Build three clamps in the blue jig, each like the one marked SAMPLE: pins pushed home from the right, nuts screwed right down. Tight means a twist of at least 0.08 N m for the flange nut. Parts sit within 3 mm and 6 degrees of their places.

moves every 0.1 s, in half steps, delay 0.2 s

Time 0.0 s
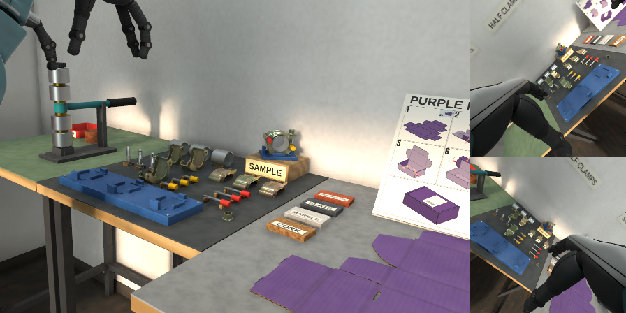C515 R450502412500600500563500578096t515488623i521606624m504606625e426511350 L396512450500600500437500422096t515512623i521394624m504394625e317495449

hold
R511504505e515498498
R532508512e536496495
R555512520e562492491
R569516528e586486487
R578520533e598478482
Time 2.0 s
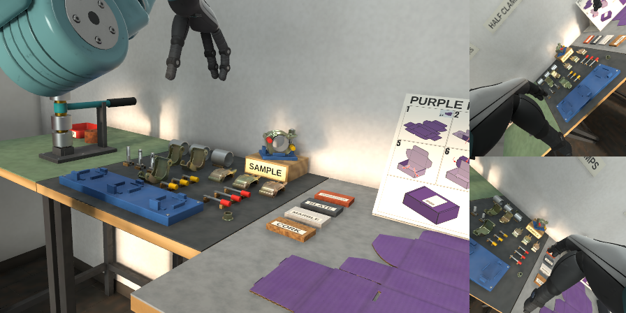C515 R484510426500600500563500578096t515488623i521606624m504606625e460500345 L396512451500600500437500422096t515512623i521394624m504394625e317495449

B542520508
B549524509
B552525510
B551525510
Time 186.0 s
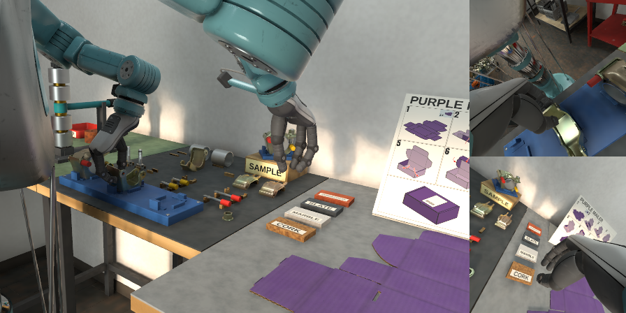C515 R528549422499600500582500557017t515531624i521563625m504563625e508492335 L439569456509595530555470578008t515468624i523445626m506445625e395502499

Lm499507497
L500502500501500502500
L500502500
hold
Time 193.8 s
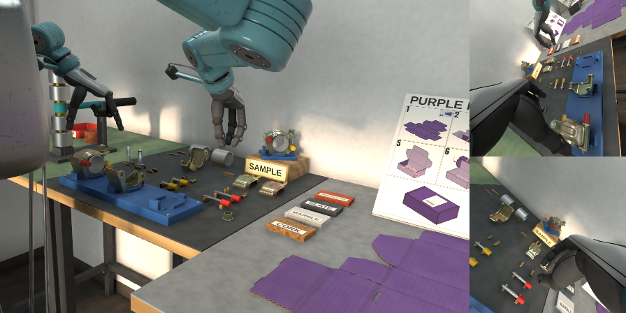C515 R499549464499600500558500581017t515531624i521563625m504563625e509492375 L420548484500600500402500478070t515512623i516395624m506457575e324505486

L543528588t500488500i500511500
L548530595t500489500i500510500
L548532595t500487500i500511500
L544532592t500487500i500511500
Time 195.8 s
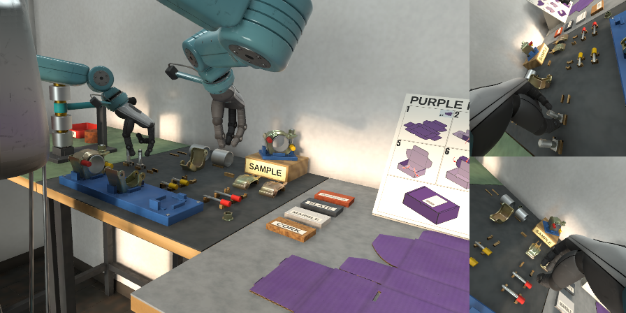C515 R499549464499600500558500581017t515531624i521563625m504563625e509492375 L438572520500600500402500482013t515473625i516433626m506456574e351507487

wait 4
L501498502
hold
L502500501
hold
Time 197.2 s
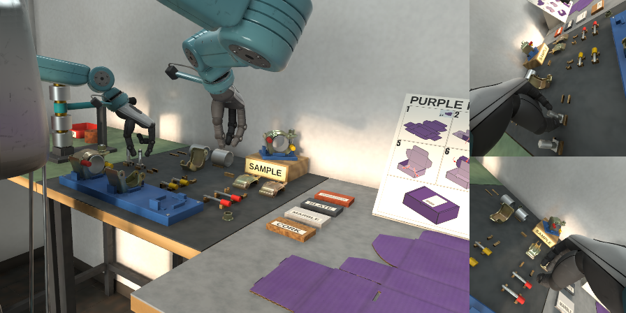C515 R499549464499600500558500581017t515531624i521563625m504563625e509492375 L438572520500600500402500482009t515470625i516436626m506456574e352507487

Lt500495500i501507500
Lt500499499
Lt500493498i501508497
Lt501487495i502513494m500500497
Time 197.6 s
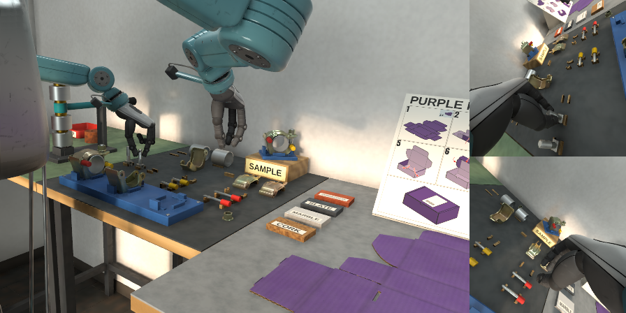C515 R499549464499600500558500581017t515531624i521563625m504563625e509492375 L438572520500600500402500482001t515466625i516442626m506456574e352507487

Lt502482494i503516493
L501496498m500500497
L502476492499500502500m500500497
L505454481499500504500m500500497
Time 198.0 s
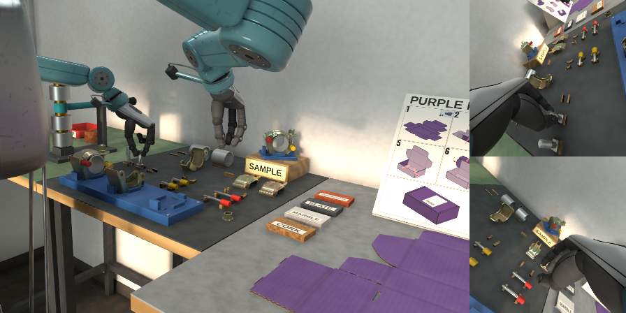C515 R499549464499600500558500581017t515531624i521563625m504563625e509492375 L438572520500600500402500482000t515465624i516444626m506456572e352507487

L517446451497500510500i502517493m500500497
L524452422498502516500
L530454409497502520500m500500497
L531456405497502520500e540486504
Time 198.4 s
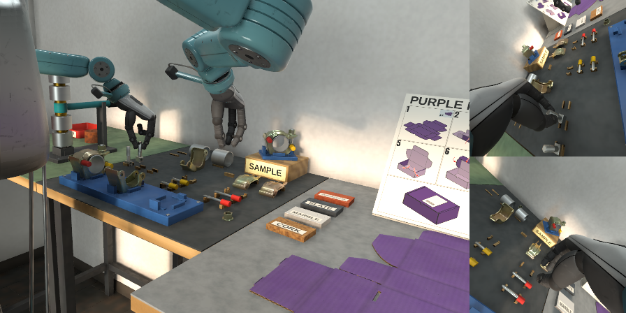C515 R499549464499600500558500581017t515531624i521563625m504563625e509492375 L440565515497600499402496482000t515464624i518444626m506456568e351506489

L531456405497502520500
L531454405497502520500t503484494m500500497
L531454405495502519500
L530462409495502519500
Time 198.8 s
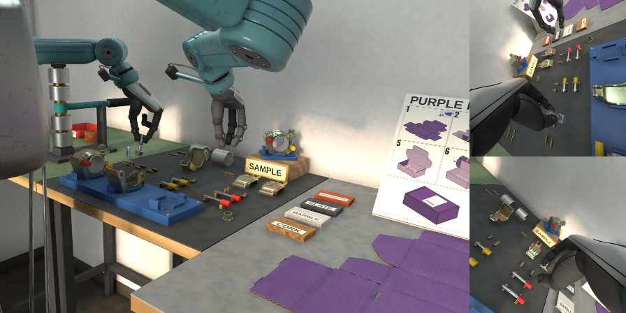C515 R499549464499600500558500581017t515531624i521563625m504563625e509492375 L445555495483598498403482483000t515464624i518444626m506456566e358503489

L524496424496502515500
L516532444497502512500
L508550469t504484495m500499500
L503546488
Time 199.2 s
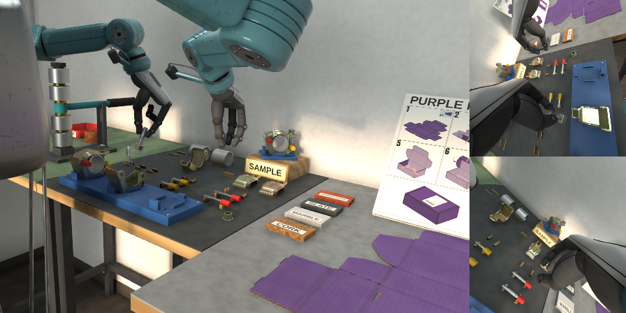C515 R499549464499600500558500581017t515531624i521563625m504563625e509492375 L451549476470595496406469485000t515464624i518444626m506456563e371502486

L500528500500500500500
hold
L500502500
hold
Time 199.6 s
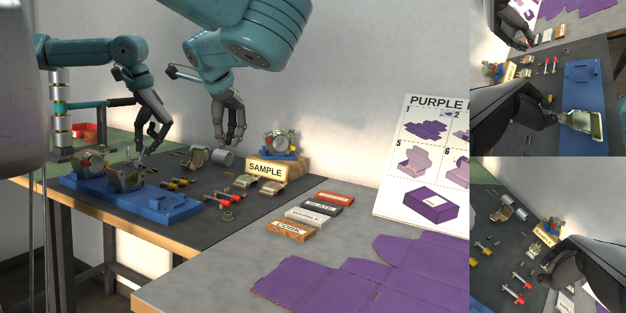C515 R499549464499600500558500581017t515531624i521563625m504563625e509492375 L452558473467594495407466486000t516464624i518444626m506455563e373505482

L500500500
L500502500502498499500
L499506502507494496500
L499510502507492496500
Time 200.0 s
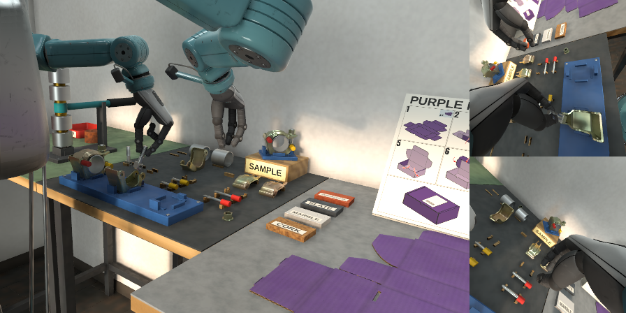C515 R499549464499600500558500581017t515531624i521563625m504563625e509492375 L452558472467594495407467486000t516464624i518444626m506455563e373505482

L500512500
Lt505484494
L501504498
L502500499
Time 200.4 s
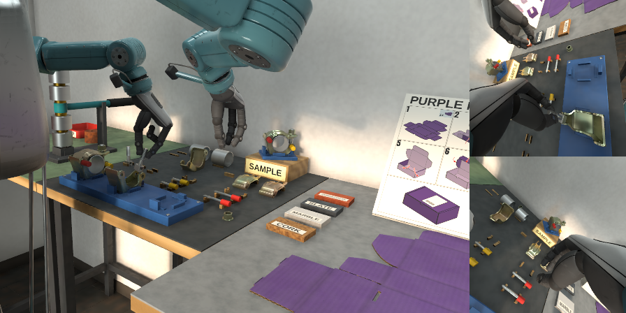C515 R499549464499600500558500581017t515531624i521563625m504563625e509492375 L452560473469595497407469481000t516464624i518444626m506455563e372507481

L505500497
L504500499499500498500
L500500500497498495500
L495498503492496490500
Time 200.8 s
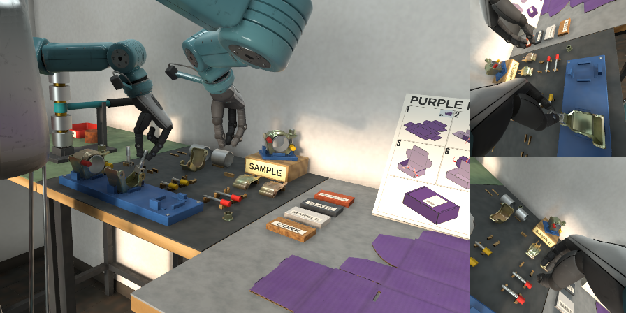C515 R499549464499600500558500581017t515531624i521563625m504563625e509492375 L452560472469595497407469481000t518464624i518444626m506455563e373507481

L490498508488494484500t501484494
L487502509485494480500
L485502509483494477500
L488504507488494482500
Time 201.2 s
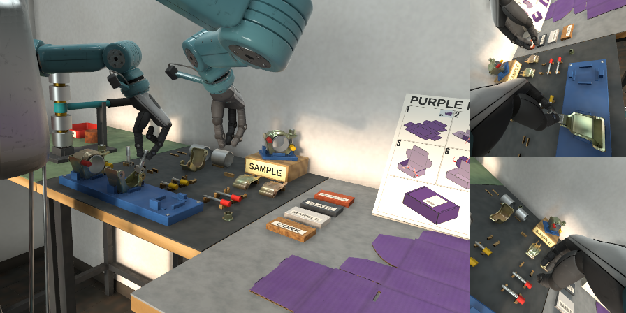C515 R499549464499600500558500581017t515531624i521563625m504563625e509492375 L452560473476597492405475480000t518464624i518444626m506455563e368508482

L493506504
L499508502499500498500
L500508500
L499506502
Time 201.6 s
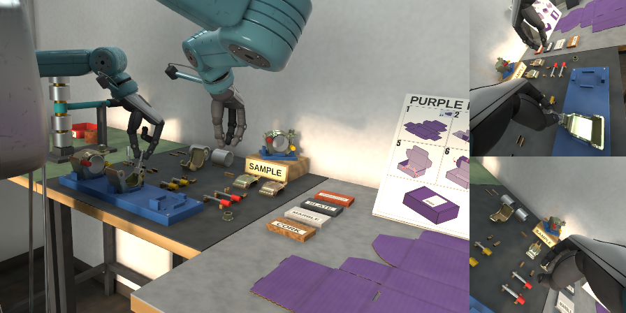C515 R499549464499600500558500581017t515531624i521563625m504563625e509492375 L450561474488598483404485478000t518464624i518444626m506455563e360511482

L501502502502500499500
L500500500508500494500
L496498493516500488500
L492498490520500485500
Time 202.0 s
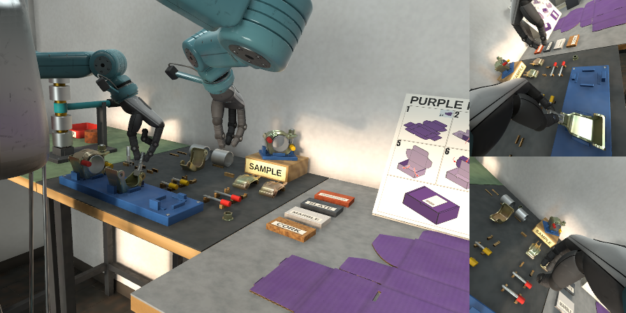C515 R499549464499600500558500581017t515531624i521563625m504563625e509492375 L450562474489598483403485478000t518464624i518444626m506455563e359512482

L491500487520500485500
L492502490518500488500e479510494
L494506490512500493500
L497508495507500496500
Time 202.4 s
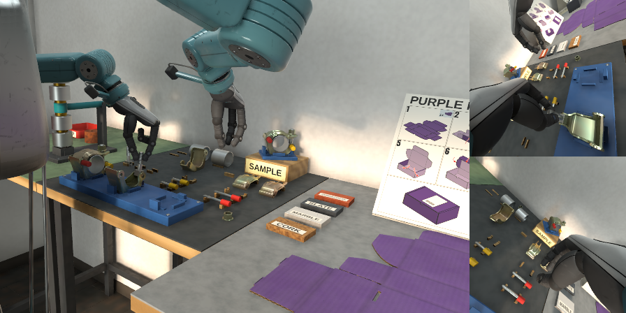C515 R499549464499600500558500581017t515531624i521563625m504563625e509492375 L449562473499600496403498477000t518464624i518444626m506455563e354514480

L497510495
hold
L499510498
hold
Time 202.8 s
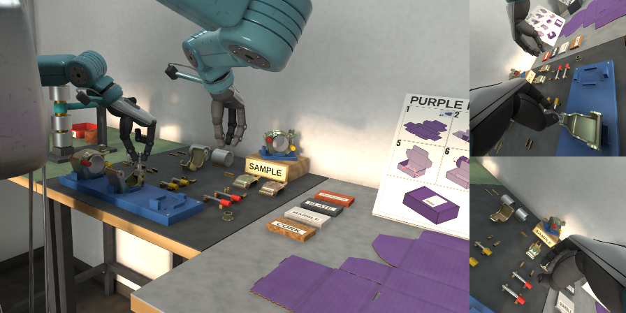C515 R499549464499600500558500581017t515531624i521563625m504563625e509492375 L449562472503600503403504477000t517464624i518444626m506455563e352515480

hold
hold
L502498499497502518500
L506488502494504531500
